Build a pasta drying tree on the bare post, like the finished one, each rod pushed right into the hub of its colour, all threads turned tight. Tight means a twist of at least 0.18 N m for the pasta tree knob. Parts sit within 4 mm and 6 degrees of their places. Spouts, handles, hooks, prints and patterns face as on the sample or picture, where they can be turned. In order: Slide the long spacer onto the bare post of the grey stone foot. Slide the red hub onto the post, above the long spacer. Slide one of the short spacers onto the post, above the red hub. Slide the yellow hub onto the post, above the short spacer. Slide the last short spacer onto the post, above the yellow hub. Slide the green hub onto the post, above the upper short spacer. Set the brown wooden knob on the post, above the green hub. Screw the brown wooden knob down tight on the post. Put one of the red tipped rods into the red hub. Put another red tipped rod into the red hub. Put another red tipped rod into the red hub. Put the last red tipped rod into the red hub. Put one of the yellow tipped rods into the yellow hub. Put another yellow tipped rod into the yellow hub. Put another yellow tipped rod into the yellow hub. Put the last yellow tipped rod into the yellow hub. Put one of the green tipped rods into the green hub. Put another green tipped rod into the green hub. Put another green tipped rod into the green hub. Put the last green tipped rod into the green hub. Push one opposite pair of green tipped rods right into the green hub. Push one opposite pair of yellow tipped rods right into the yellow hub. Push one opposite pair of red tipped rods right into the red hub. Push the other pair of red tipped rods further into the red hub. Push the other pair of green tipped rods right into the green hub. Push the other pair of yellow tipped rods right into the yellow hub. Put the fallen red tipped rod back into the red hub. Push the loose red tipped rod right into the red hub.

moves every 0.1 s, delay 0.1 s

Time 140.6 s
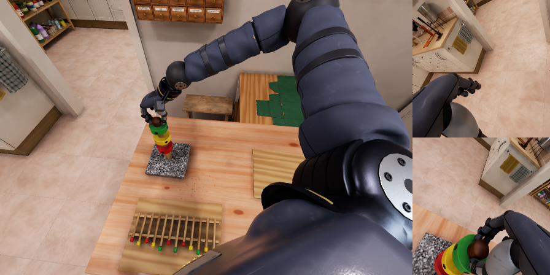C553 R456621362500600500404500527026t515527624i524568625m507569624r490540565l479539558e550535352 L356566271500600500558500418096t515512623i521394624m504394625r487393622l472396602e371566187 E465553

R500500499500520499500t502525492i498484496m499487496r500500497l500500497e505518503
R501500499500530499500t504530489i498482495m499486495l501500497
R501500500501539500500m500486495r500500497l501501497
R501500500501544500500t505529489r500500497l501501498
R500500500500546500500i496482494l500500498
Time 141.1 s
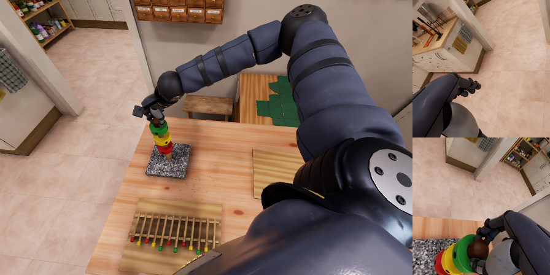C553 R456621362500600500429500571023t514528624i525566626m506566625r490540561l479540555e549543353 L356566271500600500558500418096t515512623i521394624m504394625r487393622l472396602e371566187 E465553

R500500500500546500500r500501497l500500498e463504500
R500500500500546500500
R500500500500546499500r500501498l500501498
R501500500500546499500e460503494
R501500500500546500500t504530488r500501498e461501492
